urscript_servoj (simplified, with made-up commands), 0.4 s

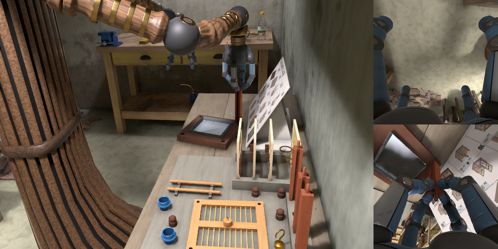R joints -2 63 -77 70 60 -91 91, 681 189 204, 1 1 -100, 92 -38 1, 16, tips 0 -17 177, 18 1 178, 0 19 178, -17 0 177. L joints 42 57 70 53 -52 -85 41, 367 939 104, 0 0 -100, 67 -74 0, 195, tips 0 110 179, 110 0 179, 0 -110 179, -110 0 179. Torso joints 490. Camera 584 -1123 673, -9 89 -44, 100 7 -7
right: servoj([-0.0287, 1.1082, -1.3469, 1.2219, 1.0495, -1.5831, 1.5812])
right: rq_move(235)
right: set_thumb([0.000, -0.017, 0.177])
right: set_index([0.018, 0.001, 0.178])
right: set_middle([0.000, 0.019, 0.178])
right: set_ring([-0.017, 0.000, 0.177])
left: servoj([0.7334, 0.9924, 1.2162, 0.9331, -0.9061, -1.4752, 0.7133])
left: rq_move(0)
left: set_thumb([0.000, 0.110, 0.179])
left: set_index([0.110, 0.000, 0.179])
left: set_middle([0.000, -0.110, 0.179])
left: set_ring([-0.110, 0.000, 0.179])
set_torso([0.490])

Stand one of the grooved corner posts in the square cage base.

right: servoj([-0.0269, 1.1070, -1.3476, 1.2269, 1.0488, -1.5857, 1.5837])
right: rq_move(254)
right: set_thumb([0.000, 0.010, 0.159])
right: set_index([-0.020, 0.000, 0.149])
right: set_middle([0.000, -0.020, 0.149])
right: set_ring([0.020, 0.000, 0.149])
left: servoj([0.7321, 0.9911, 1.2177, 0.9387, -0.9042, -1.4763, 0.7095])
set_torso([0.491])
